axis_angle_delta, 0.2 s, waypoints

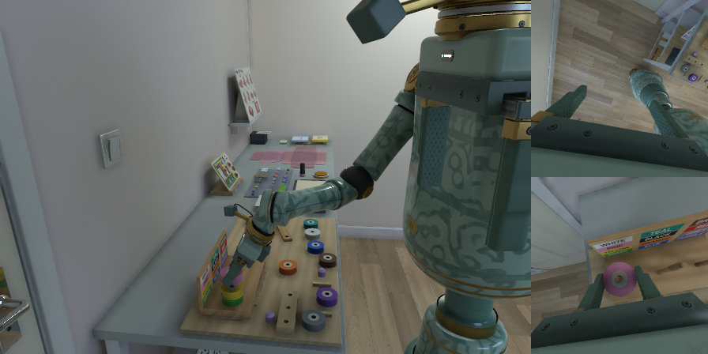R 548 -53 111, 54 -7 -84, -14 -99 0, 52. L 293 450 500, 0 0 -100, 0 -100 0, 110. Base. Camera 441 725 611, 2 -95 -31, -100 -1 -3

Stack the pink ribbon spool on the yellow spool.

right position: 0.0 0.0 -1.5; rotation: 0.78 0.62 -0.11 0.2; gripper: 4.3
left position: 0.0 0.0 0.0
